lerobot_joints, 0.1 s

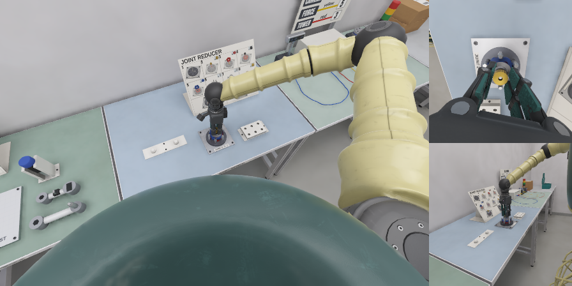R joints 90 39 60 112 78 63 -10, 633 -130 90, 0 -1 -100, 100 -7 0, 29. Torso joints 840. Base. Head -12 60. Camera 116 -15 852, 50 -10 -86, -21 -98 0
{"j1.pos": 89.8, "j2.pos": 39.5, "j3.pos": 60.5, "j4.pos": 111.8, "j5.pos": 77.8, "j6.pos": 63.3, "j7.pos": -10.5, "grip.pos": 26, "t1.pos": 840.4, "forward.pos": 0.0, "left.pos": 0.0, "turn_left.pos": 0.0, "pan.pos": -11.9, "tilt.pos": 59.5}

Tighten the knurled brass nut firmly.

{"j1.pos": 89.8, "j2.pos": 39.5, "j3.pos": 60.5, "j4.pos": 111.8, "j5.pos": 77.9, "j6.pos": 63.4, "j7.pos": -10.5, "grip.pos": 13, "t1.pos": 840.4, "forward.pos": 0.0, "left.pos": 0.0, "turn_left.pos": 0.0, "pan.pos": -11.9, "tilt.pos": 59.5}
